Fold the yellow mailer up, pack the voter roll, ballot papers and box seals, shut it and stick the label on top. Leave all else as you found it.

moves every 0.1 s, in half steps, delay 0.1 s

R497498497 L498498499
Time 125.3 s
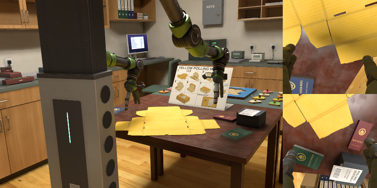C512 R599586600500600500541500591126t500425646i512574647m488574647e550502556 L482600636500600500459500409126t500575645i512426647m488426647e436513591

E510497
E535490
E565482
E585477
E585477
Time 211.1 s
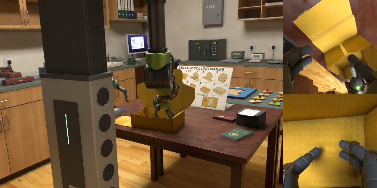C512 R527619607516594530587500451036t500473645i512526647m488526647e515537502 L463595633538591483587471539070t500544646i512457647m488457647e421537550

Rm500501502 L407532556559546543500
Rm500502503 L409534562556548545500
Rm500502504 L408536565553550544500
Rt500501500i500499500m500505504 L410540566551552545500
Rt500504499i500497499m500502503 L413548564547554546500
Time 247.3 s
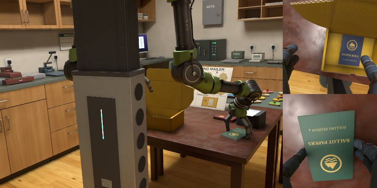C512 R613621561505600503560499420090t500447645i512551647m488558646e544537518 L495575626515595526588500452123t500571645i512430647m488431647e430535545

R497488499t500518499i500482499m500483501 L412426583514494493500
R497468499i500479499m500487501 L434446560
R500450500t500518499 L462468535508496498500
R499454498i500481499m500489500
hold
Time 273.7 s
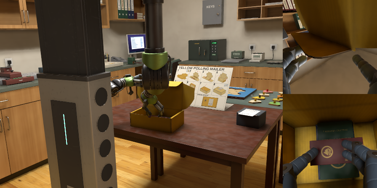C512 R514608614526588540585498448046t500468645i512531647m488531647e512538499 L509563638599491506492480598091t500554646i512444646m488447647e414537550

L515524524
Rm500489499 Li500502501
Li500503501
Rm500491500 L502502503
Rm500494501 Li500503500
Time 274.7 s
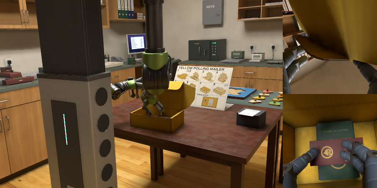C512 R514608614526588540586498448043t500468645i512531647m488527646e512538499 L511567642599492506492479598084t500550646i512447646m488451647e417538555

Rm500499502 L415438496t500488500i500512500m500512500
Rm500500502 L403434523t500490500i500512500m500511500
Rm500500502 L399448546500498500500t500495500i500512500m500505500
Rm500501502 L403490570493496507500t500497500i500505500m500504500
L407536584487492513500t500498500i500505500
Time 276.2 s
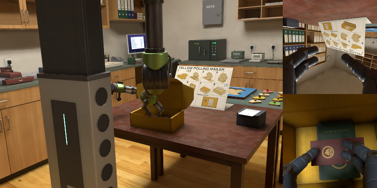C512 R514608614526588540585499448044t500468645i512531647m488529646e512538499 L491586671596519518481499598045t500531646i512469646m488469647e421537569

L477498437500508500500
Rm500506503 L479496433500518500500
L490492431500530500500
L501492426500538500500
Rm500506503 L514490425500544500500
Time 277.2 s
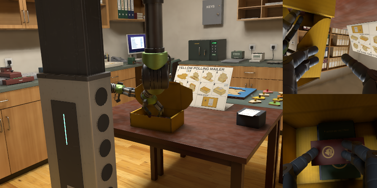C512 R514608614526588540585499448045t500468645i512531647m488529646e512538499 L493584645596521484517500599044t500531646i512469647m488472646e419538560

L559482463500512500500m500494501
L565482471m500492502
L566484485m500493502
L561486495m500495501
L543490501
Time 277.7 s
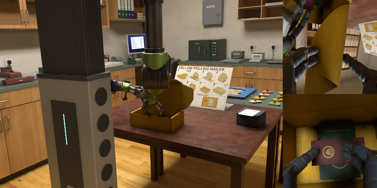C512 R514608614526588540585499448045t500468645i512531647m488530646e512538499 L503581638594521475526500597046t500532646i512469647m488468647e419538559

Rm500509502 Lm500499500
Li500501500m500501500
Lm500502500
Rm500509503
Lm500503500
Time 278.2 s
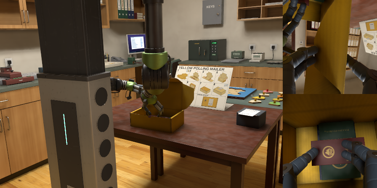C512 R514608614526588540585499448045t500468645i512531647m488530646e512538499 L509579638594521475526500597047t500532646i512469647m488466647e420538561

Rm500509503 Lm500503500
Lm500503500
L503500501m500503500
Rm500510503 L506502501m500503500
hold
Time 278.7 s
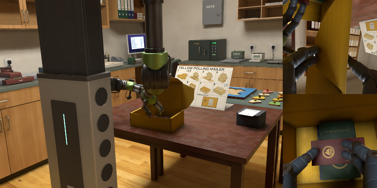C512 R514608614526588540585499448045t500468645i512531647m488530646e512538499 L509579638594521475526500597046t500532646i512470647m488468647e420537561

hold
Lm500502499
Rm500510503
hold
Lm500502500
Rm500511503 Lt500495500i500505500m500501500
L506500499m500500501
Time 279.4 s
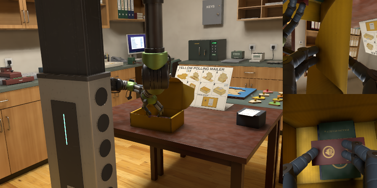C512 R514608614526588540585499448045t500468645i512531647m488530646e512538499 L509580638595521475526500597045t500532646i512470647m488470646e420537561

L511502498t500495500i500505500
L514502496500498500500t500495500i500499500
R503508493 L514504496t500495500
R503498493 L514502496t500495500i500498500
R498478485507500500500 L514502496500498500500t500495500
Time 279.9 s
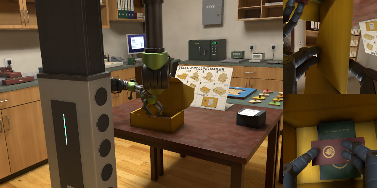C512 R514608614526588540585499448045t500468645i512531647m488530647e512538499 L510580638595521475525500597037t500525646i512472647m488469647e420537561

R488454470516500495500 L514502496t500494500
R493438450519508500500m500504500 L511500495t500494500
R513440430510524520500m500494498 Lt500494500
R541452418502538541500m500491497 L503498493t500499500i500501500m500502500
R559464413496548554500m500492498 Lt500492497i500507499m500509498
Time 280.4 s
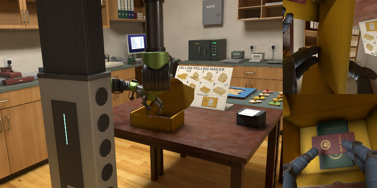C512 R514600607525586544582506443048t500468645i512531647m488537648e511537488 L513580638595521476525500597030t500517646i512471647m488469647e420538561

R568470417495550560500 Lt500485493i500514497m500516496
R577474423494552563500 Lt500479489i500517495m500519494
R588476433495552564500 Lt500484492m500514496
R596478442497552563500 Lt500488495i500511497m500513497
R601480454499552562500 Lt500489496
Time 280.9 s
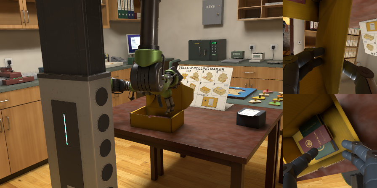C512 R529594591500593537549532419045t500468645i512531647m488531647e504535478 L513580637595521476525500597008t500506641i512482644m488480645e420537561

R605486460500552561500
R609488467502552563500 Lt500487495i500511497m500513496
R611490471503552562500 Li500512496
R612490472504552563500
R612490479506552562500 Lt500486493i500513495m500514495
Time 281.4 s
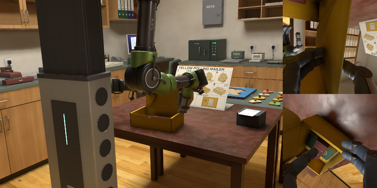C512 R549591584474587542501544410045t500468645i512531647m488531647e500536487 L513580637595521476525500597008t500506643i512483645m488480645e420537562

R609488493509552563500
R605488512510552562500
R595490535510552562500
R583490557513552563500
R570492574515552561500
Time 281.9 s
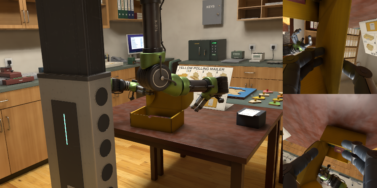C512 R569589586457568559452538421045t500468645i512531647m488531647e510538498 L513580637595521476525500597007t500506643i512483645m488480645e420537561

R557492587518552559500
R548494592521552560500 Lt500487494i500514495
R544494593523552559500
R538494594524552558500
R533496598526552557500
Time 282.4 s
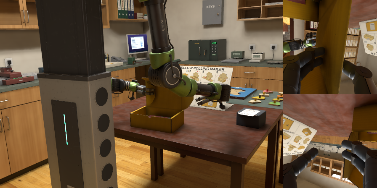C512 R580587604459540582416519449045t500468645i512531647m488531647e521537504 L513580637595521476525500597007t500506643i512483645m488481645e420537561

R512498580522544547500
R487500543515530531500
R466502502
R459500469
R458498451501498502500
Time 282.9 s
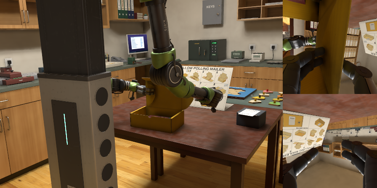C512 R581587616471521593404501471045t500468645i512531647m488531647e522537508 L513580637595521476525500597007t500506643i512483645m488481645e420537561

R453496447501488502500
R446494451500476500500
R440492460500464500500
R432490470500458500500m500502500
R427488482500454500500
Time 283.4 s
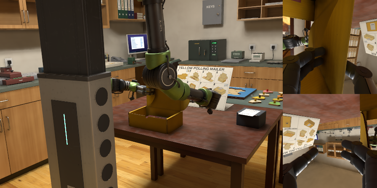C512 R571586606460521589409500459044t500468645i512531647m488529647e515537502 L513580637595521475525500597009t500508644i512483645m488481645e420537561

R425486493500456500500m500503500
R426484502500460500500
R429484511500468500500m500504500
R432484519500476500500
R435484529500484500500
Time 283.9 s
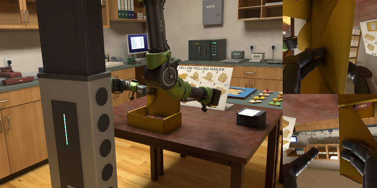C512 R557583606437521575423500436043t500468645i512531647m488527645e516537502 L513580637595521475525500597009t500509645i512483645m488481645e420537562

R439482538m500508502 Lt500483492i500514495m500512497
R445482548i500501500m500511504
R457484553m500511503
R474486545
hold
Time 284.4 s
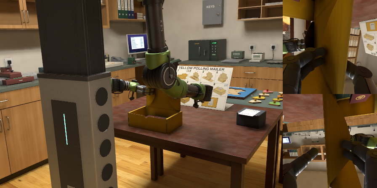C512 R547581612433521571427500431047t500468645i512531647m488534647e515537503 L513580638595521475525500597008t500508644i512484645m488482645e420537562

R494494513m500498500
R498498504m500495500 Li500515494
Ri500499500m500495499
Rm500495499
Rm500495499
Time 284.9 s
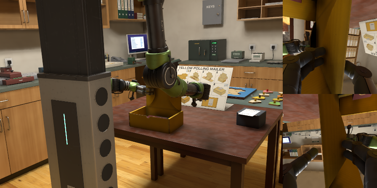C512 R545579616433521572427500432047t500468645i512531647m488533647e516537504 L513580637595521476525500597007t500507644i512484645m488482646e420537562

R498500501t500505500m500499500
R497500502
R494502506500502500500t500505500
R493502507t500505500m500500499
R490502506t500505500m500500499
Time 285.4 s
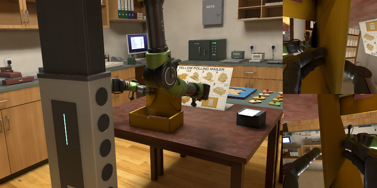C512 R545580617434521572427500432041t500473645i512531647m488533647e516537504 L513580637595521476525500597007t500507644i512484645m488482646e420537561

R490502506500502500500t500505500m500501500
R491502508t500505500
R491502508t500505500
R491500508500502500500t500505500
R493500504t500505500
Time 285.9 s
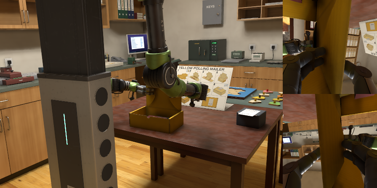C512 R543580618434521572426500433034t500481645i512531647m488534647e516537504 L513580637595521476525500597007t500507644i512484645m488482646e420537561

R493502500503498498500t500505500 L499502494503502498500
R490504492506494494500t500505500 L497504488508504497500
R486506485513492487500t500505500 L493506481517508494500
R482506476522488479500t500505500 L487508472530512491500i500516493
R480508468533486470500t500505500 L484512463541514486500
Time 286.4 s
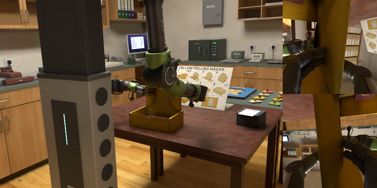C512 R541581618433521571428506431027t500488645i512531647m488534647e516537504 L512580636595520474527495596007t500507644i512484645m488482645e420537561

R478510462539484464500t500505500 L481516458552516484500
R477514460545484458500t500501500 L479522454559516482500
R478518457547484454500t500504497i500494499m500495499 L476526454565514483500
R478524457549486450500t500505497m500494499 L477532455567512482500
R480526461548488449500t500507497i500492499m500493499 L480536456568512484500
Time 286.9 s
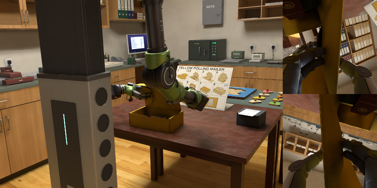C512 R536584610431520569442542430022t500492645i512530647m488532646e516537503 L508583628594519471535458584006t500507644i512485644m488483645e420537561

R482530464545490451500t500507497 L484538463566510485500
R483530468540492454500t500507497i500494498m500495499 L485538469563508487500
R487524475532494464500t500507497i500494498m500495499 L488530477549504488500
R490514485520496476500t500507497i500493498m500494499 L492518486531502493500
Rt500507497 L496508493517500497500
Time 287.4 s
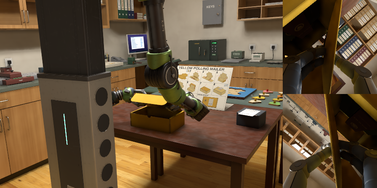C512 R533589604433521571464574443011t500497643i512524645m488526645e517537505 L504589622594521473533426559005t500506644i512486644m488483645e420537563

Rt500508497i500494499m500495499
Rt500509496i500494499m500495499
Rt500509496i500493499m500495499
Rt500510495i500492498m500494499
R500500496498504501500t500505498i500496499m500497500 L501498502500502500500t500493497i500508497m500506498
R497498492498508501500t500499500i500501500m500501500 L501496506500508500500t500501500i500501500m500501500
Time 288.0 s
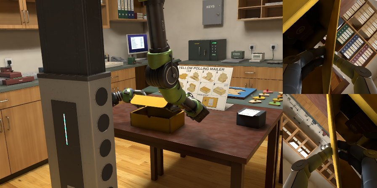C512 R533590604433522571467577445006t500499643i512521646m488523645e518537505 L504590621594522474533423555005t500506644i512485644m488483646e420537563

R500500486500510500500t500498500i500502500m500502500 L496498509500510500500t500502500i500499500m500499500
R507504477500508500500t500498500i500504500m500503500 L486504511t500503500i500498500m500498500
R517508471t500498499i500504500m500504500 L471508514t500503500i500496500m500496500
R531510462t500490499i500508500m500509500 L457510518t500512500i500491500m500491500
R543508459t500472499i500516500m500519500 L448506526t500525500i500481501m500481500
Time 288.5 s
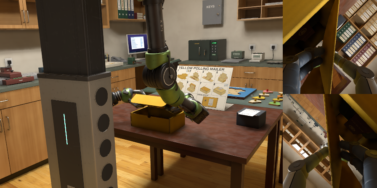C512 R534590601437522574465577447017t500492645i512525646m488527646e515537502 L502590623593522470535423554013t500511644i512482645m488479646e422537567

R554502459t500460498i500523501m500530500 L441502534t500535499i500475501m500471499
R562498459t500454495i500528500m500535498 L440498540t500541496i500473501m500470499
R566494459t500474498i500519500m500520499 L436496545t500534495i500483500m500484500
R573498478493490493500t500493501i500516499m500504500 L439474545492502503500t500521496i500493500m500498500
R583504512482472478500t500505503i500511499m500494501 L446436541476502508500t500497502m500505501
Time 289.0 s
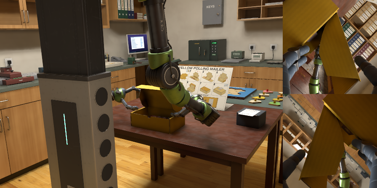C512 R545591593437522574464577447098t500442642i512551647m488564645e519537504 L490591630593521470535423554095t500561642i512451647m488447646e421536572

R584510551469456462500i500512498m500492501 L464400532462500514500t500487504i500501500
R578514583462446451500i500513498m500492500 L486376523454500517500t500486504
R560518607461444442500i500503499m500494500 L512366511450498517500m500501500
R537518623465444437500i500503499m500494500 L533364500448498516500t500496501
R505516629470444434500t500507501i500498500m500496501 L556382484447498514500
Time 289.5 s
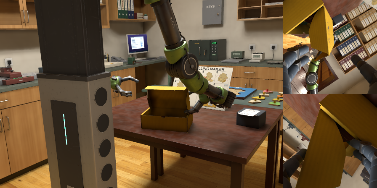C512 R559593604428552546502568426085t500447645i512545647m488553646e539531519 L485571636590522463542444571082t500551645i512452647m488452647e419537565

R475514629475444430500t500511501i500499501m500492501 L579410465447498514500
R444514618480444430500t500499500i500510500m500499500 L596448447447498514500
R417512601483446428500i500512500 L607480433447498514500
R396512582488448428500i500513500 L592498436456498513500
R382512564494450426500 L558502454472498508500
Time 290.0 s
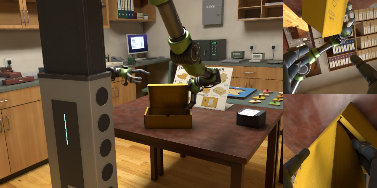C512 R552597626449586510555541427079t500450646i512542647m488550647e545520542 L503558628589517457546477586080t500549646i512452647m488452647e418538556

R383532547498450421500i500519499 L526502474
R397562531504452415500i500529498
R422574518508460422500i500537501m500506500
R450578503508474434500t500506501i500547501m500514501
Ri500547497
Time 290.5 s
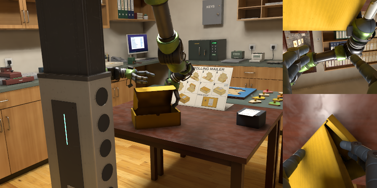C512 R536600634481598498584515448075t500443645i512527644m488543646e531520550 L508558623588516456546486588080t500549646i512452647m488452647e417537554

Rt500511502i500548496m500517501
Rt500515502i500513498m500523501
Rt500518503i500487502m500526501
Rt500520503i500479504m500529501
Rt500522503m500532500
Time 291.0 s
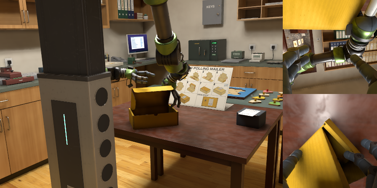C512 R534601635489599501588510453094t500437643i512562645m488534644e529521549 L508558623588516456546486588080t500549646i512452647m488452647e417537554

Rt500524503i500492501m500534500
Rt500526503m500537499 L497500507
Rt500527502m500540498 L495500508
Rt500528502m500542497
Rt500529501m500543496
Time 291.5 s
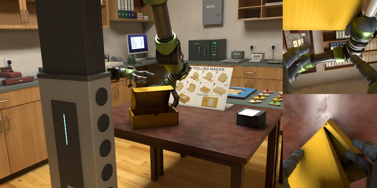C512 R533600635488599501588511453086t500440644i512551646m488537645e529521549 L508558623589516456546485588080t500549646i512452647m488452647e417538554

Rt500530501m500544495
Rt500531500m500545494
Rt500532500m500546493
Rt500533500m500547493
R495544489t500512502i500498501m500509502 L475498501501502502500
R502532492t500510501i500494500m500498501 L429494500505502508500
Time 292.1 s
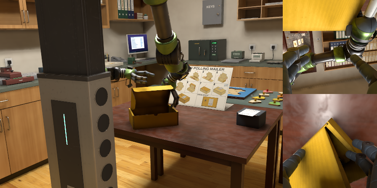C512 R533600636487599501587512453085t500443645i512551646m488538645e529520550 L507558624588516456546486588080t500549646i512452647m488452647e417538555

R508516495t500514501i500491501m500493501 L382490496510502515500
R512498500t500511501i500496500m500498501 L352486493513500520500
R514484503 L341494491510500520500
R515474505 L341514486500500519500
R519462512t500507501i500504500m500516501 L360546484492500517500
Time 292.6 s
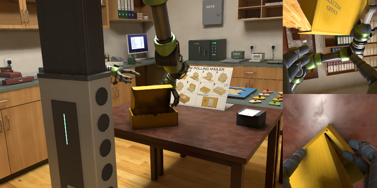C512 R536600636496600500588504453075t500446645i512545647m488533646e528522548 L484557624586527458547485587080t500549646i512452647m488452647e416537547

R528450515t500504500 L392588482492500517500
R533450515t500501500 L429604485493500516500
R528462511 L463582490
L484546493499502506500
hold
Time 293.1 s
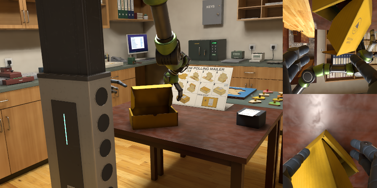C512 R541591639500600501588500453079t500451646i512548647m488548647e529521549 L466571621584533457548494587080t500549646i512452647m488452647e419537545

hold
hold
L501498497
R499500498 L501496494
R503498498 L500504493
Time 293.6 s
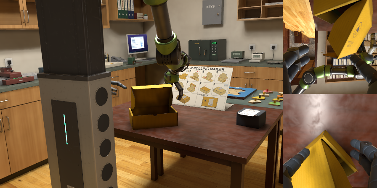C512 R541591639500600500588500453080t500451646i512548647m488548647e529521550 L466573621583534456549494587080t500549646i512452647m488452647e419537546

R530482503 L496546490501500506500
R560470502501498502500 L491596489500500512500
R591486495509494506500 L488634489501500516500
R607518478517490513500 L487654487502500518500
R599552450524488516500 L486660485503500520500
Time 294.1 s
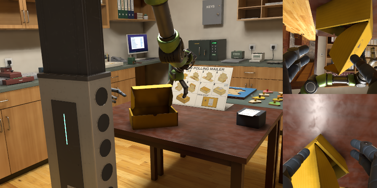C512 R551588639498600503589503454080t500451646i512548647m488548647e533519551 L465587620581538456549496587080t500549646i512452647m488452647e419537547

R580570424529486517500 L484652486503500520500
R553582401531486519500 L488610489
R533584387531486519500 L492562491
R521586383528486518500
R514582387523490514500 L498508497502500503500
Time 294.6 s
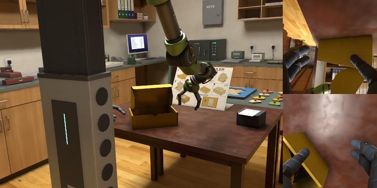C512 R564603624485597521591522465080t500451646i512548647m488548647e541522541 L462610618577546456549500587080t500549646i512452647m488452647e418538555

R509560416515492509500
hold
hold
hold
hold
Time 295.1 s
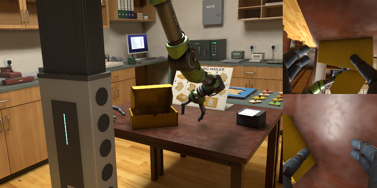C512 R565612612479594528591529471080t500451646i512548647m488548647e542526533 L462611618577547457549500587080t500549646i512452647m488452647e418538555

hold
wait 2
L501498497
L501498494
hold
hold
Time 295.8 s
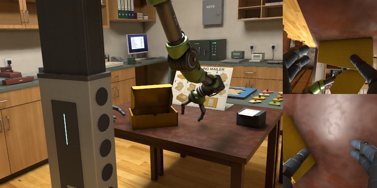C512 R565612612479594528591529471080t500451646i512548647m488548647e542526533 L462611618577547457549500587080t500549646i512452647m488452647e418538554

hold
R478498476 L521498499
R458498460 L537500503
R454500453502502499500 L542500507500502500500
R466498460502504499500 L534498509
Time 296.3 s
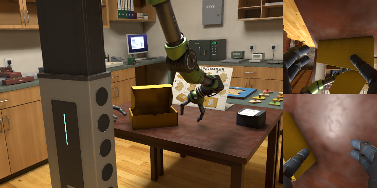C512 R564612610479594528591529471080t500451646i512548647m488548647e539528530 L464611617577547457549500587080t500549646i512452647m488452647e418538554

R478498462500506500500 L525498517500506500500
R489498455500510500500 L522498524500508500500
R489500445501512502500 L526498531500510500500
R489500436500514500500 L530498533502512499500
R484500430500514500500t500497500 L535498533502514499500t500502500
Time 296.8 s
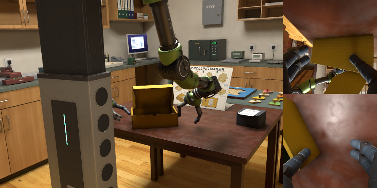C512 R559612602480594529590529468078t500453646i512548647m488548647e531533519 L470611621575547454552500586079t500548645i512452647m488452647e418538559

R478500427500516500500 L537498533500516500500
R475500426500516500500t500496500 L541498531500516500500
R471500426500516500500t500495500 L542500530500516500500
R468500430500516500500t500494499 L543500527500514500500
R466500434500516500500 L544500525500514500500
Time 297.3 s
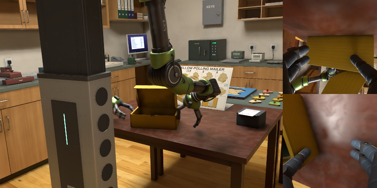C512 R555612587483593531586530458077t500453646i512548647m488548647e520537506 L478611628570547447560500580081t500549645i512452647m488452647e420536572

R466500441500516500500t500494499 L540500519500514500500
R467500447500514500500 L537500514500512500500
R477500460500510500500 L524500511500510500500
R491500470500508500500 L511498510500508500500
R507500477 L492498514
